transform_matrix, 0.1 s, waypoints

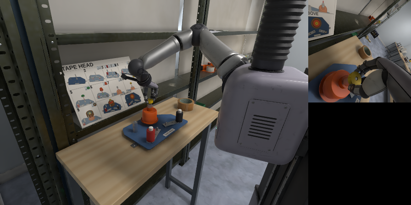R 434 -249 1044, 0 0 -100, -31 -95 0, 25, tips 12 20 104, 20 58 105, 5 57 105, -8 36 47. Base. Camera 148 439 1370, 33 -85 -41, -93 -37 2
matrix: 0.950 -0.313 -0.002 0.434 -0.313 -0.950 0.001 -0.249 -0.002 0.000 -1.000 1.044; gripper: 0.025; thumb: 0.012 0.020 0.104; index: 0.020 0.058 0.105; middle: 0.005 0.057 0.105; ring: -0.008 0.036 0.047
base: 0.000 0.000 0.000

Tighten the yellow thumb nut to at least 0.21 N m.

matrix: 0.943 -0.333 -0.004 0.435 -0.333 -0.943 -0.003 -0.248 -0.003 0.004 -1.000 1.046; gripper: 0.011; thumb: 0.015 0.032 0.102; index: 0.019 0.051 0.103; middle: 0.005 0.051 0.103
base: 0.001 0.000 0.000
